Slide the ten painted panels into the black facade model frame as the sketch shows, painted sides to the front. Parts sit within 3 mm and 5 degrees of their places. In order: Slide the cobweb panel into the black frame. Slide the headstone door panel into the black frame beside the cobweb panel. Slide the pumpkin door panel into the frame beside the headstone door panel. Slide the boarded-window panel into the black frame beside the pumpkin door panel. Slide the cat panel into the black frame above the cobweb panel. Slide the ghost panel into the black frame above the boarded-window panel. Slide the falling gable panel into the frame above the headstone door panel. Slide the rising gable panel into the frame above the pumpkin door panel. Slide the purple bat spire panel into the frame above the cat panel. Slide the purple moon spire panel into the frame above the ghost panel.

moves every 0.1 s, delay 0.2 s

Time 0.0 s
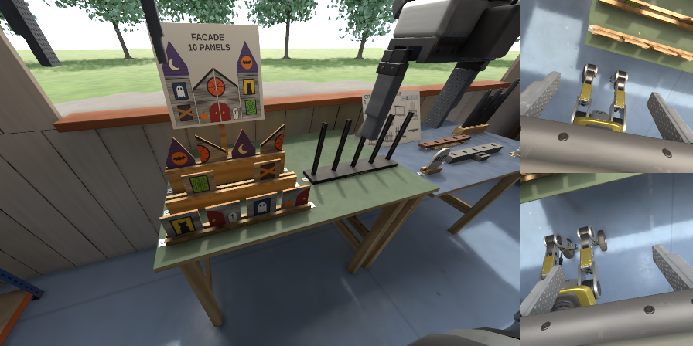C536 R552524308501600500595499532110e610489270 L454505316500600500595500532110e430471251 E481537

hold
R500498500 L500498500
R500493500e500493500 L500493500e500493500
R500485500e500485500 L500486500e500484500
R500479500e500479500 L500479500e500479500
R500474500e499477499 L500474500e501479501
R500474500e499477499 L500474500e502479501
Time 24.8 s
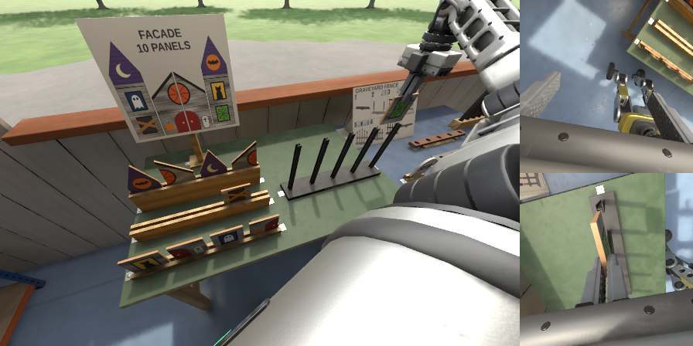C547 R609559380500600500531500405005e603528312 L381501253500600500580500560110e401479192 E463547

R500502500
R499505499
R499508499
R500511499
R500518500
R500528500
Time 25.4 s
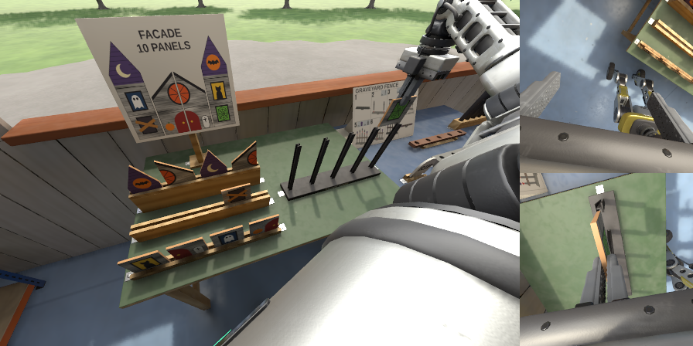C546 R609561379500600500531500405005e604529311 L381501253500600500580500560110e401479192 E463547

R500540500
R500551500
R500556501
R500557501
R500556501
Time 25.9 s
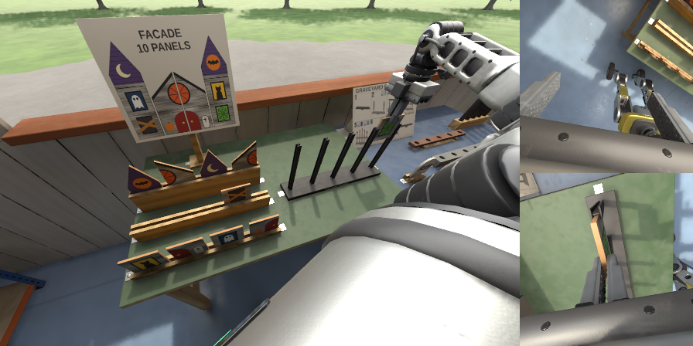C546 R609582379500600499531499405005e606531308 L381501253500600500580500560110e401479192 E463547

R500553500
R500545500
R500536501
R500526501
R499517501
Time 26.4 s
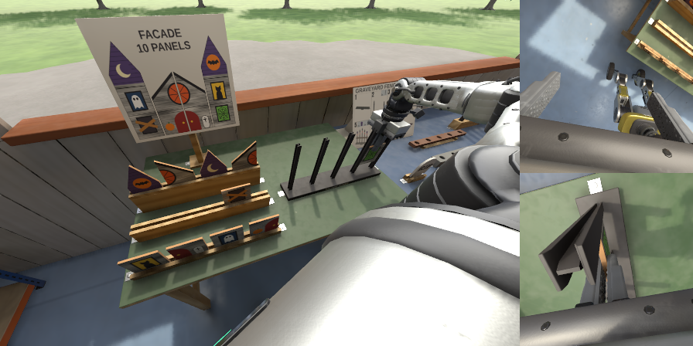C547 R609609379500600500531500405005e603531312 L381501253500600500580500560110e401479192 E463547

R499508500
hold
hold
R500500501500500500528
hold
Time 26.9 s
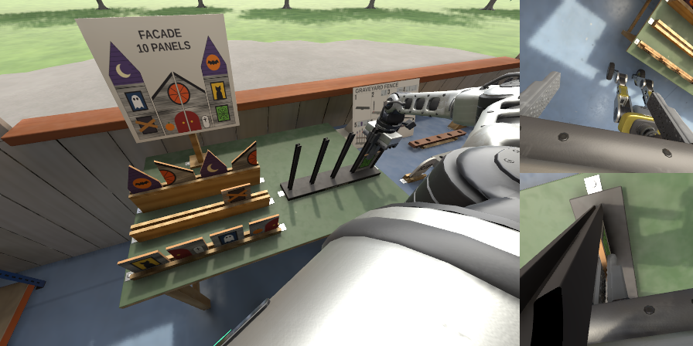C546 R609615379500600500531500405005e602532314 L381501253500600500580500560110e401479192 E463547

hold
hold
R500498499
R500490499
R500480500
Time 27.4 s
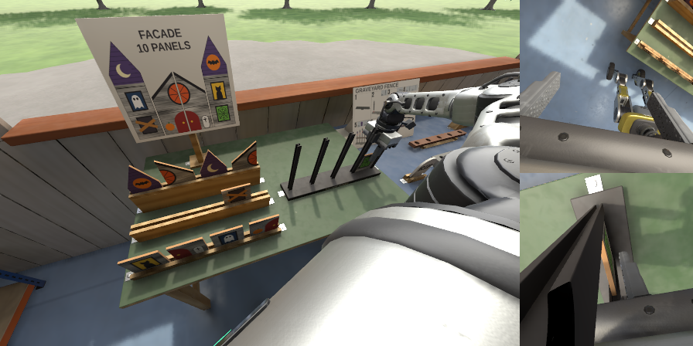C546 R609615379500600500531500405033e602532314 L381501253500600500580500560110e401479192 E463547

R500465500
R500453500
R501446500
R500443499
R497443498
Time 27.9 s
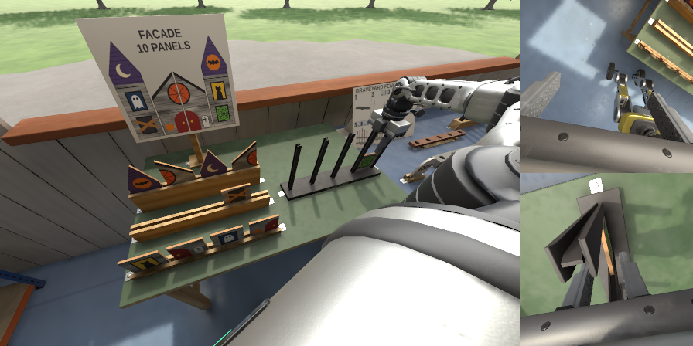C546 R609598379500600500531500405033e606530308 L381501253500600500580500560110e401479192 E463547

R491447495
R475461487
R460477479e507503487
R452491474e507505486
R449498472e506505488
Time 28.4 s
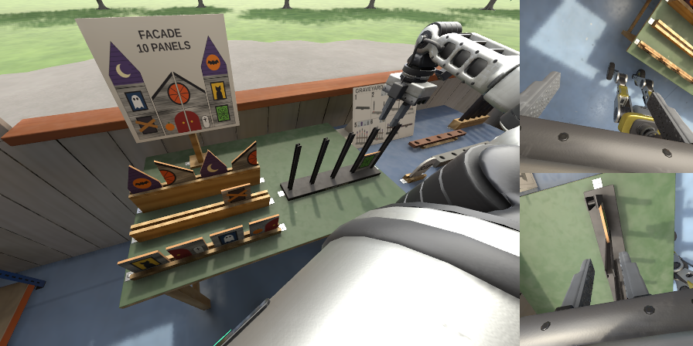C547 R602573376500600500531500405033e609530304 L381501253500600500580500560110e401479192 E463547

R447500472e504503492
R447501471
R447501471
R447502471
R447501472
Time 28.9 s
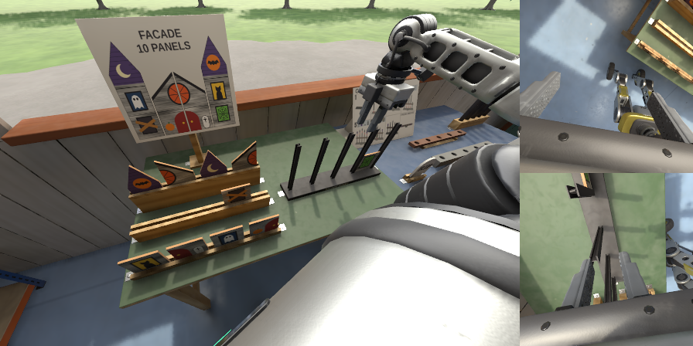C546 R575571361501600501531500405033e610531301 L381501253500600500580500560110e401479192 E463547

R447501472
R447501471
R448501471
R448501472
R448501472
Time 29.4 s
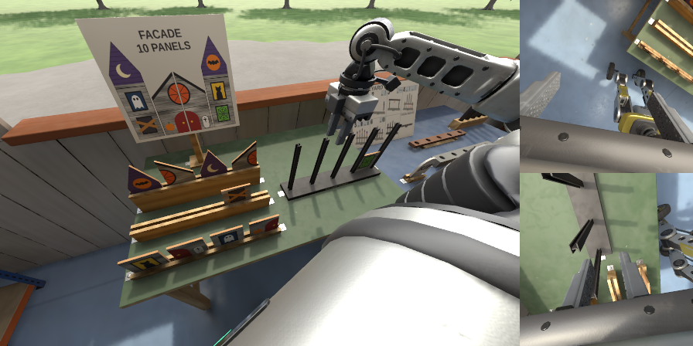C546 R548571346501600500531500405033e606529309 L381501253500600500580500560110e401479192 E463547

R448500472
R449500472e465492532
R449500472e460489533
R449500473e454489532
R449501472e449491530
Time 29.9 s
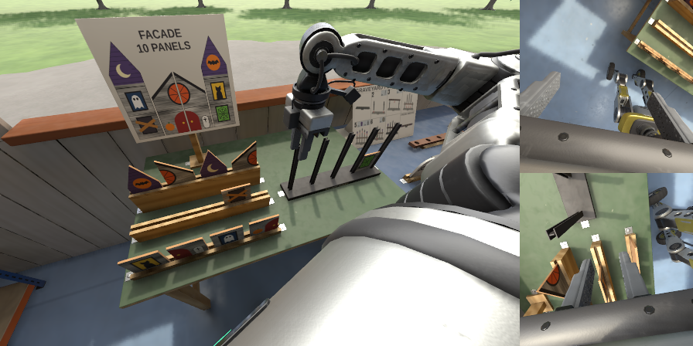C547 R521572332501600500531500405033e589525326 L381501253500600500580500560110e401479192 E463547

R449501472e445492526
R449502472e441491521
R449503473
R449505473
R449508473
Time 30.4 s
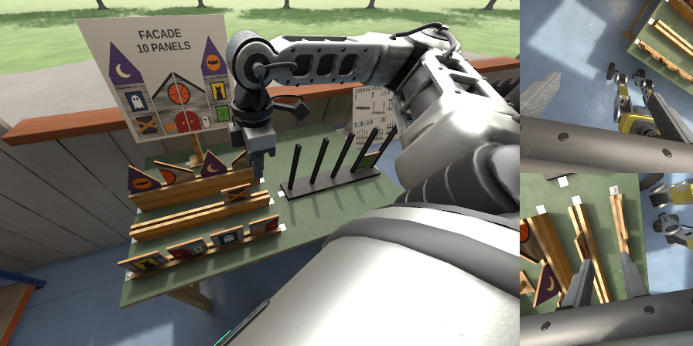C547 R494572317501600500531500405033e558520339 L381501253500600500580500560110e401479192 E463547

R451512473
R452516473
R453521474
R456527476e450509488
R462537480e458515487
